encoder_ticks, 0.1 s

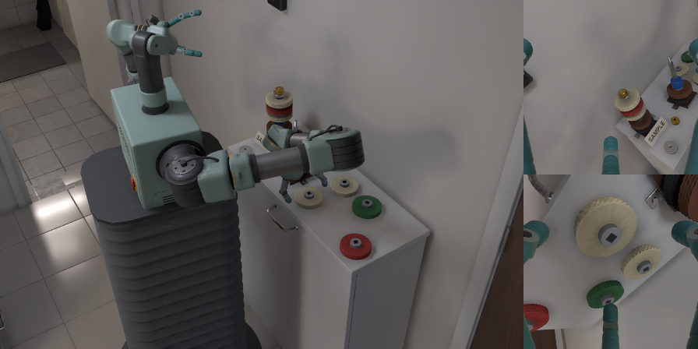R joints 101 18 -118 130 -149 78 -102, 429 -20 93, 39 17 -90, 83 35 43, 120, tips 0 -68 146, 59 34 147, -59 34 147. L joints 13 49 90 142 -103 124 -117, 239 382 421, 88 -47 -7, -47 -88 1, 142, tips 0 82 147, 71 -41 147, -71 -41 147. Torso joints 454. Base. Camera -183 -1300 1307, 27 72 -64, 93 -37 -2
3192,2256,703,3522,358,2933,884,120,0,-68,146,59,34,147,-59,34,147,2198,2605,3068,3662,880,3463,712,142,0,82,147,71,-41,147,-71,-41,147,454,0,0,2048

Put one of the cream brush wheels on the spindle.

3192,2256,703,3521,358,2933,883,103,0,-42,148,58,34,147,-58,34,147,2198,2605,3068,3661,880,3463,712,142,0,82,147,71,-41,147,-71,-41,147,454,0,0,2048
